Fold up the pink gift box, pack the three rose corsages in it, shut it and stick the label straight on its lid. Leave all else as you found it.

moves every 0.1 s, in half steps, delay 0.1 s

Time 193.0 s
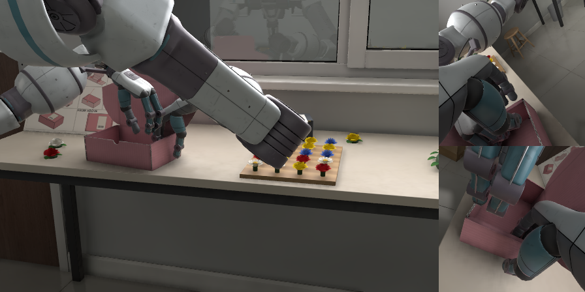C515 R462599606499600497415501553027t521535653i530581655m506582654e527558494 L444580591512599497412512546028t521466653i530417654m506418654e336572546

R499408496500502500500t500489500i500511500m500511500 L428482522500496500500t500511500i500489500m500489500
R512414487500510500500t501489500i500511500m500511500e530466498 L421484524499490502500t500511500i500489500m500489500
R527430476500520500500t501488500i500511500m500511500 L423488525499482502500t500511500i500489500m500489500
R539456469499530502500t500488500i500511500m500511500 L432492523499476504500t500512500i500489500m500489500
R545478464499536502500t500488500i500511500m500511500 L439496519499472504500t500512500i500489500m500489500
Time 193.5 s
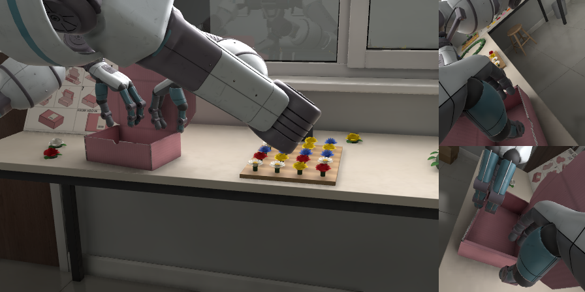C515 R464578604499600498419501559059t521518653i530598655m506599654e533551494 L426576597512599498409511539061t521483653i530401654m506400654e323570545

R545492462498538499500t500489500i500511500m500511500 L446498517499470504500t501512500i500489500m500489500
R545494464498538499500t500489500i500511500m500511500 L448502517499470504500t501511500i500489500m500489500
R542492466500538500500t500491500i500509500m500509500 L448502515499470504500t500508500i500492500m500492500
R544494466501538498500 L447502513499470504500
R548492467501538498500 L443500505499470504500t500502500
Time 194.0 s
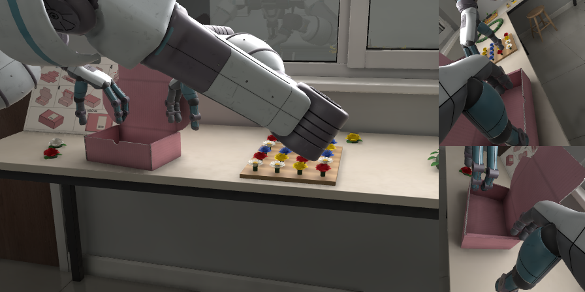C515 R476574594498600498446500584096t521500654i530617655m505617654e544551476 L410575602508600500401508511097t521501653i530383655m506383655e308570538

R549494470498538499500 L437500502499472504500
R555496473498538499500 L429502494499472504500
R560496479499538498500 L423504486499472504500
R566496487501538498500 L419506476499474504500e433502443
R572496494501538498500 L419504470499478504500
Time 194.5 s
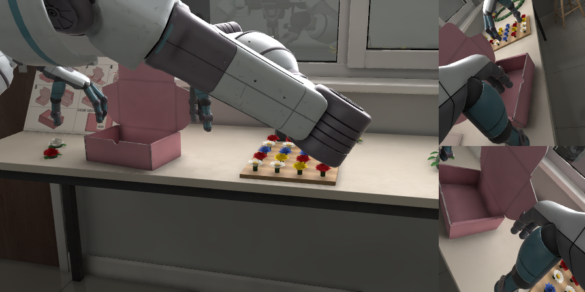C515 R489573588498600498475501597099t521498653i530618655m505618654e549549466 L395575601505600501401505488099t521502653i530382655m506382654e295570530

R582500501499538498500 L420506466499480504500
R591500510499538498500 L422506465499482502500
R597500516501538498500e512486487 L423506463499482502500
R599500518501538498500e511486490 L421504462499482504500
R599500518501538498500e507488498 L421504462497480503500
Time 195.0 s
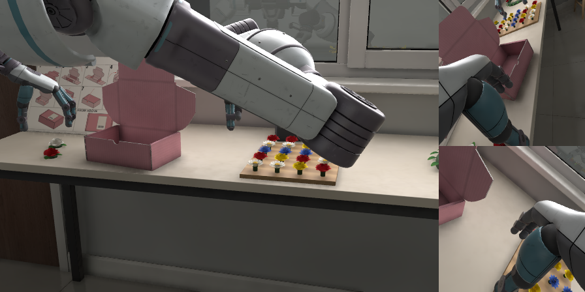C515 R513572589498600499512501599099t521498653i530618655m505618654e553546459 L372576592503600501405503469099t521502653i530382655m506382654e274568510

R598502520499538498500 L422504465497480503500
R598502520499538498500 L424506465497482503500e451486427
R598500520501538496500 L428506466499484504500
R601500519501540496500 L439506471499486502500
R599502518501540496500 L452502479499488502500
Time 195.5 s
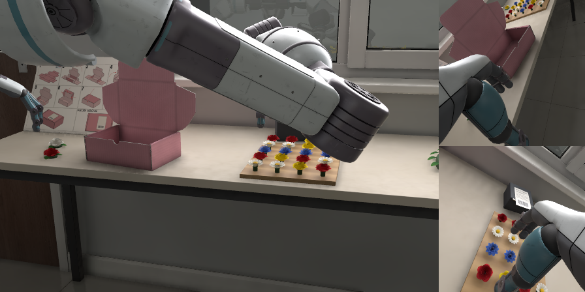C515 R538572594498600500545501589099t521498653i530618655m505618654e553545461 L353577583501600501411501454099t521502653i530382655m506382654e261564491

R598502520499538498500 L472502488
R598502522499538498500
R600502522499538498500e496490530
R596502519501538496500
R587500517501534496500
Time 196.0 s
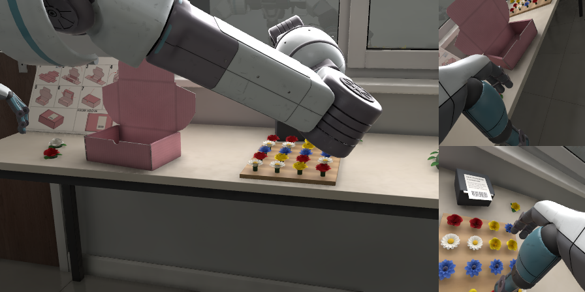C515 R561572598498600500570501571099t521498653i530618655m505618654e552544466 L348578581500600500413500450099t521502653i530382655m506382654e260563487

R569500514501526496500
R541500509499516498500
L500500500
hold
hold
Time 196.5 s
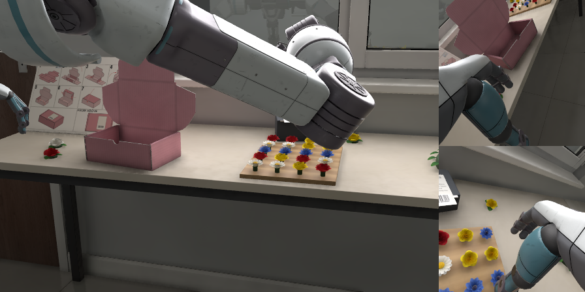C515 R576572601499600500583501556099t521498653i530618655m505618654e550543472 L348578581500600500413500450099t521502653i530382655m506382654e260563488

hold
hold
R501500502
R501498502 L500498500
hold
hold
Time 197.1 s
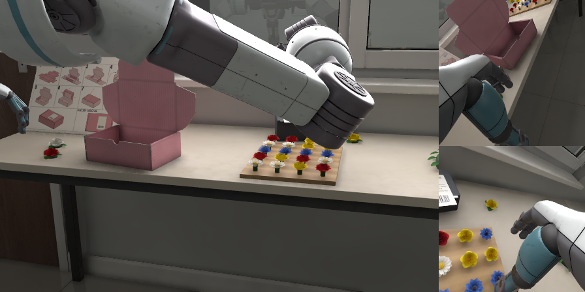C515 R576572601500600500583500556099t521498653i530618655m505618654e550543473 L348577581500600500413500450099t521502653i530382655m506382654e260563488

hold
B503499500
B513496500
B528491500
R502508507500500500500 B542486500
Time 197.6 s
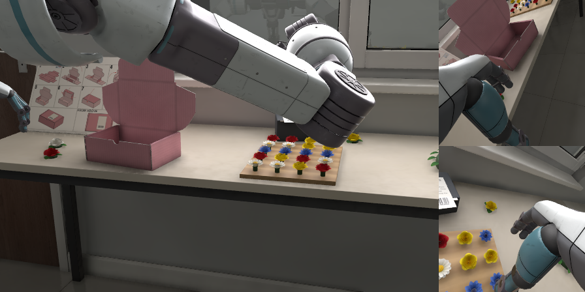C515 R578570604501600500583499556099t521498653i530618655m505618654e553543477 L350577584501600501413501450099t521502653i530382655m506382654e262563492

R506514510 B552483500
B556482500
B554483500
B546485500
B534489500
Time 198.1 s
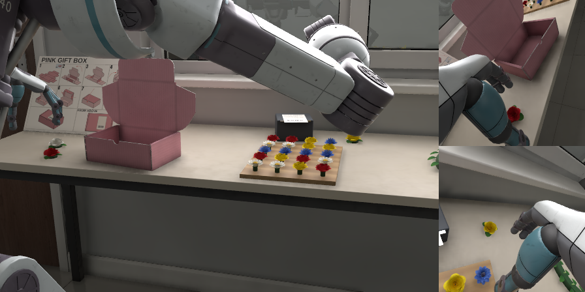C515 R593573627500600500583500556099t521498653i530618655m505618654e566543496 L365578607500600500413500450099t521502653i530382655m506382654e275563511

B518494500
hold
hold
hold
hold
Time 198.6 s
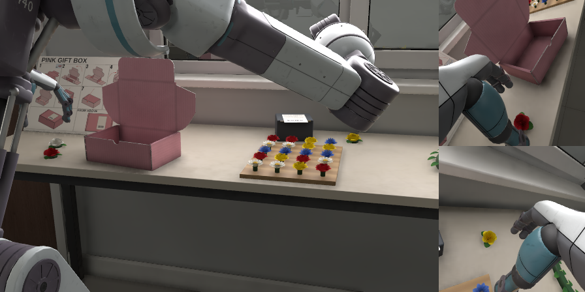C515 R597572632500600500583500556099t521498653i530618655m505618654e572543504 L369577612500600500413500450099t521502653i530382655m506382654e281563519

hold
hold
hold
hold
hold
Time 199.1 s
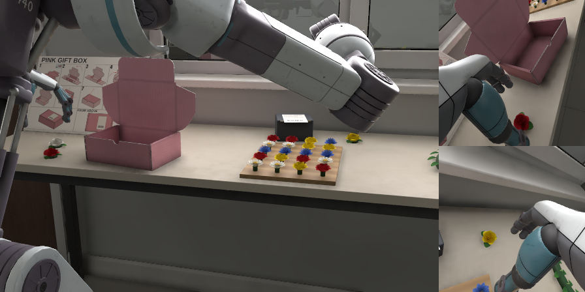C515 R597572632500600500583500556099t521498653i530618655m505618654e571543504 L369577612500600500413500450099t521502653i530382655m506382654e281563519

hold
R512516518t500501500i499498500m500498500 L495522509t500498500i500502500m500502500
R524532533t500504500i499495500m500495500 L490542516t500495500i500505500m500505500
R533544548 L488560522t500495500i500505500
R536550551t500504500i500496500m500495500 L491564525t500495500i500505500m500505500
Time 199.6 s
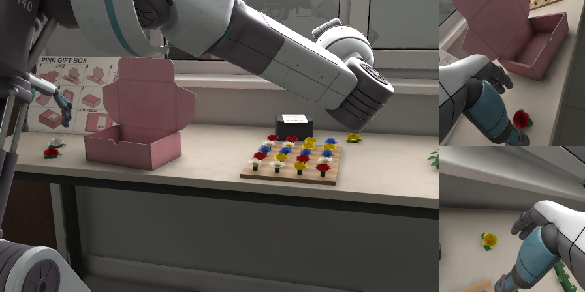C515 R600576636500600500583500556093t521501654i530614655m505615654e570543507 L368583614500600500413500450092t522499653i530386655m506385654e281564518

R536552553t500503500i500496500m500495500 L498564524t500495500i500505500m500505500
R535556549t500503500i500496500m500495500 L503560521i500505500m500505500e519522497
R526558542t500503500i500495500m500495500 L505554520t500496500i500505500m500505500e521524499
R516562533t500503500i500495500m500495500 L504552516t500496500i500505500m500505500e519522497
R508562525t500503500i500495500m500495500 L501546511t500496500i500505500m500505500
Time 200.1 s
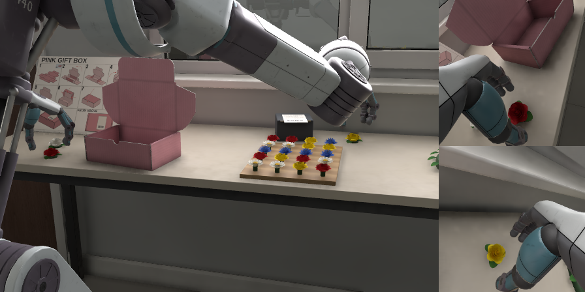C515 R608590649499600499583501556082t521506654i529608655m506607654e563544520 L367598620500600500413500450079t522493653i530393655m506393655e285569517

R505556520t500503500i500495500m500495500 L501540504t500496500i500505500m500505500
R503552511t500503500i500495500m500495500 L500524500t500496500i500505500m500505500
R503544505t500504500i500495500m500495500 Lt500496500i500505500m500505500
R500528500i500495500m500495500 Lt500495500i500505500m500505500
Rt500504500i500495500m500495500 L500502500i500505500m500505500
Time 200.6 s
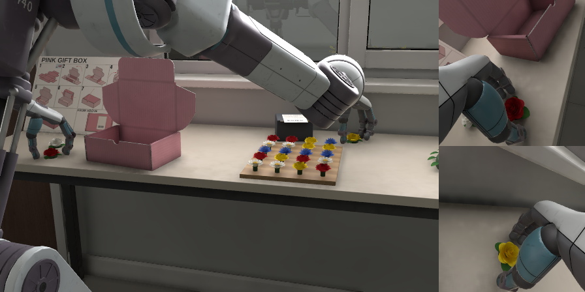C515 R609603652500600500583500556068t522511654i529600655m506599654e557547525 L368605621500600500413500450065t522487653i530401655m506401654e287571516

Rt500504500i501495500m500495500 Lt500495500i500505500m500505500
Rt500504500i501495500m500495500 Lt500495500i500505500m500505500
Rt500504500i500495500m500495500 Lt500495500i500505500m500505500
Rt500505500i500495500m500495500 Lt500495500i500505500m500505500
Rt500505500i500495500m500495500 Lt500495500i500505500m500505500
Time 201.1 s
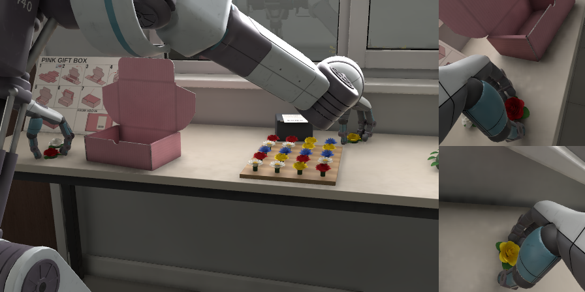C515 R609603652500600500583500556058t521514653i530594655m506591654e557547525 L368605621500600500413500450053t521483653i530408655m506409654e287571516

Rt500505500i500495500m500495500 Lt500495500i500505500m500505500
Rt500506500i500495500m500495500 Lt500495500i500505500m500505500
Rt500506500i500494500m500495500 Lt500494500i500505500m500505500
Rt500506500i500494500m500495500 Lt500499500i500506500m500505500
Rt500502500i500499500m500499500 Li500506500m500505500
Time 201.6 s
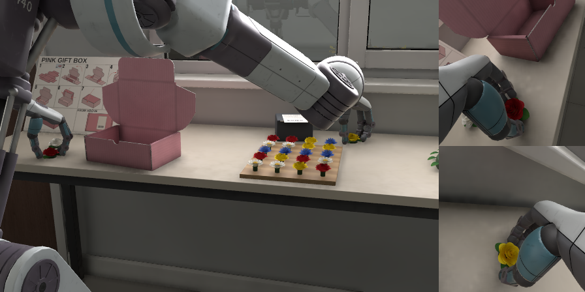C515 R609603652500600500583500556047t521519654i530588655m506585655e557547525 L368605621500600500413500450043t521478653i530413655m506416654e287571516

Rt500505499i500498499 Li500501500m500505500
Rt500509499i500496499m500499499 Lm500505500
Rt501510499i500494499m500498499 Lm500505500
Rt501512499i500493499m500496499 Lt500495499i500505499m500500499
R500500500i500493499 L500500500t500491499i500507499m500501499
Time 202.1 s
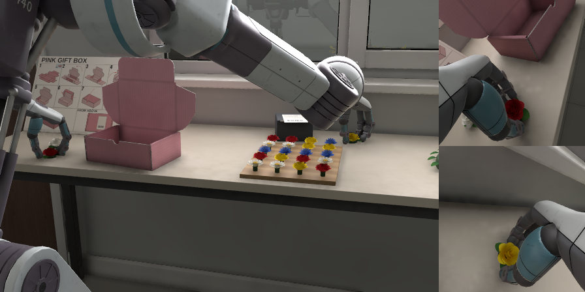C515 R609603652500600500583500556043t521522653i530586654m506584654e557547525 L368605621500600501413501450041t521479653i530414655m506422655e287572516

R501482498m500496500 L499480498t501488498i500509498
R500458494t500511498i500493499m500495499e518484488 L498454493t501489499m500503499
R497432487 L495432486i500508498m500504499
R496422478 L494426478
R492420469 L490422468i500508498m500504499e477476500
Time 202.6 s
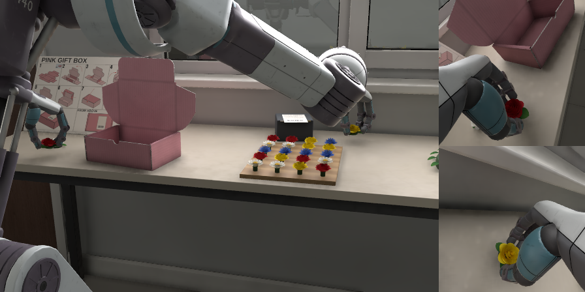C515 R609593650501600500583499556039t522524653i530583654m505582654e560544523 L367595619500600501413500450035t522475653i530417655m506422654e285569517

R490422466t500510499m501495499 L489422464t500492499
R492432469 L490434466
R494446476 L492448475
R495470486 L495470486t500491499i499507499m501504499
L499490496
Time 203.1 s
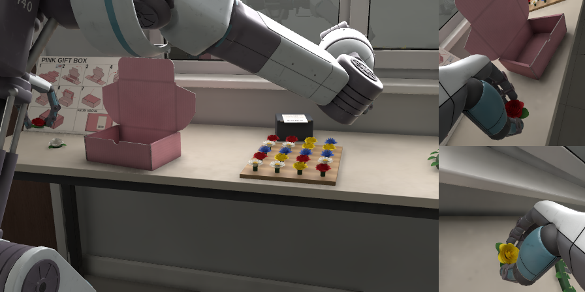C515 R607576643501600501583499556037t522525653i530583654m506582655e567542515 L365578611500600501413501450033t521474653i530418654m506423654e279563516

hold
hold
hold
B498503499
Rt500510498i499494499m500494498 B495507497
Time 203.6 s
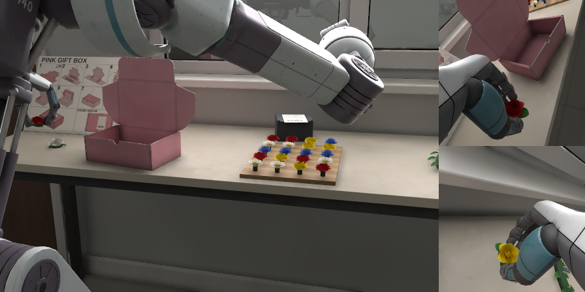C515 R606576643500600500583500556036t522525653i530582654m506581655e567542514 L365578611500600500413500450031t521474653i529419655m506424654e279562516

B492513494
B490518491
B487523489
B484528487
Lt500491499i500508498m500505498 B481531486
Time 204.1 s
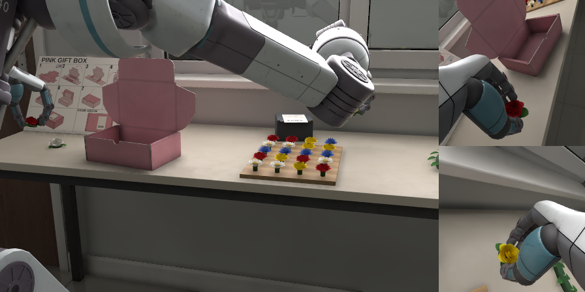C515 R601576634500600500585500553034t522526653i529581654m506580654e557541507 L359578610500600500412500453030t521473653i529419655m506424654e269562518

B480534484
B478537483
B478539482
R498500499 B477540481
B477539481
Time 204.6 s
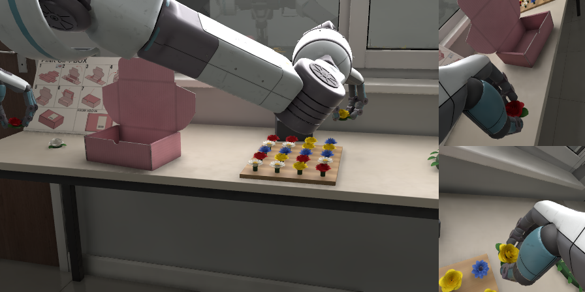C515 R590576617500600500588500548033t522526653i529581654m506579654e539542493 L346578608500600500409500459029t521472653i530420654m506425654e252562521

B477539482
B478537483
B480535483
B482532485
B483529487
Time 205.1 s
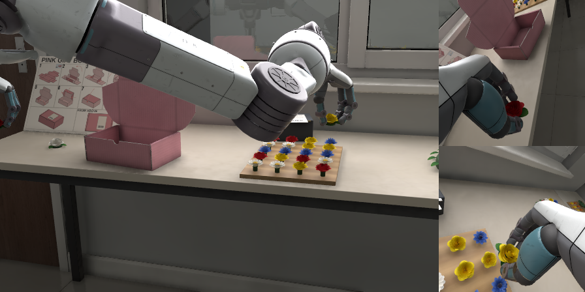C515 R579576602500600500590500543033t522527653i529580654m506579654e523542482 L336578607500600500407500464028t521472653i530421654m506425654e238562525

B485524489
B488519490
B492514493
B495509496
Lt501490499m500505499 B498504498
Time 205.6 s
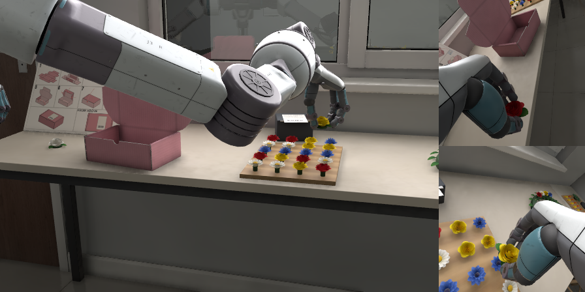C515 R572576593500600500592500540032t522527653i529580654m506579654e510542474 L329578607500600500406500467028t521472653i530421654m506425654e227562529

hold
hold
hold
hold
Rt499509499i501495499m500495499
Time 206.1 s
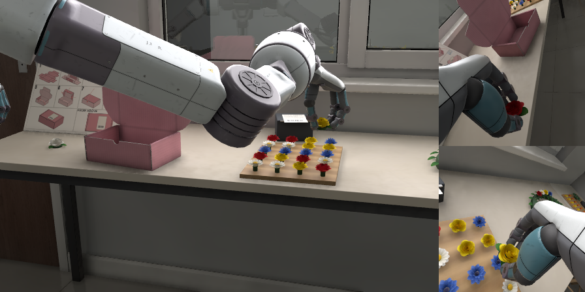C515 R572576593500600500592500540032t522527653i529580654m506579654e509542474 L329578607500600500406500467026t522470653i530421654m506425655e227562529

hold
Lt499493498i500506499m500506497
hold
hold
R472498495500490500500 L527498509t500491499i500506499m500506498
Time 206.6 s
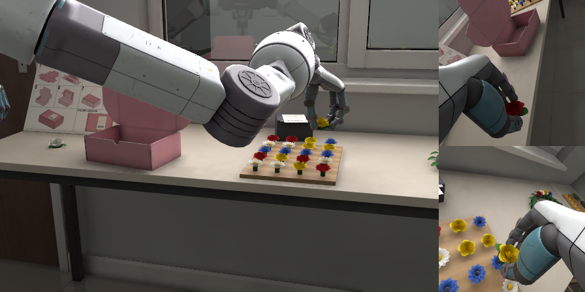C515 R572576593500600500592500540031t521527653i531579654m506578654e509542474 L329578607500600500406500467025t521470653i530422655m506426654e226562529

R441496488500480500500 L555498519500498500500
R415496484500472500500 L581494530500496500500
R399494483499466502500 L595494534500496500500e569524574
R391492481499462502500 L602494538e583530576
R387492480499462502500 L604494536502496499500e591532572
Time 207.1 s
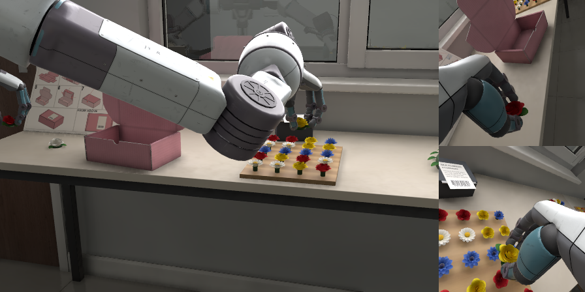C515 R554575590501600500581499558031t521527653i531579654m506578654e510545464 L346577613500600500406500465024t521470653i530423655m505427654e236564542

R388492478499462502500 L604494536e592528566
R388492478499462502500 L604494536501496498500e597526561
R389490481501462504500 L604494536501496498500e600520558
R389494481501462504500 L605494534501496498500e600518552
R387492480499462504500t501509498i499497499 L604496528502496499500e600514545
